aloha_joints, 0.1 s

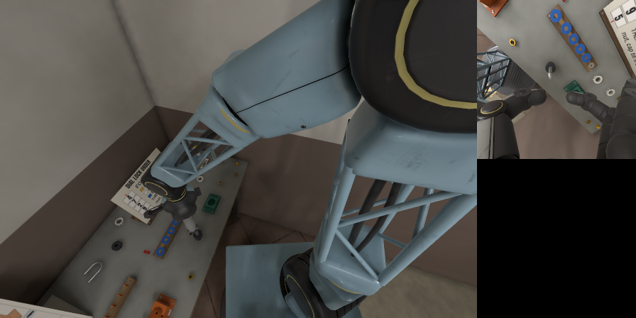R joints -23 8 38 135 -11 37 45, 284 369 198, 5 2 -100, 90 43 5, 32, tips 0 -29 158, 30 122 160, 0 26 160, -30 122 160. Torso joints 455. Base. Camera 17 200 822, 65 -3 -76, -4 -100 0
[-0.409, 0.135, 0.671, 2.357, -0.192, 0.643, 0.777, 0.21, 0.000, -0.029, 0.158, 0.030, 0.122, 0.160, 0.000, 0.026, 0.160, -0.030, 0.122, 0.160, 0.455, 0.000, 0.000, 0.000]

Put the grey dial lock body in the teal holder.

[-0.511, 0.187, 0.614, 2.385, -0.273, 0.585, 1.135, 0.21, 0.000, -0.029, 0.157, 0.030, 0.125, 0.156, 0.000, 0.027, 0.160, -0.030, 0.125, 0.156, 0.455, 0.000, 0.000, 0.000]
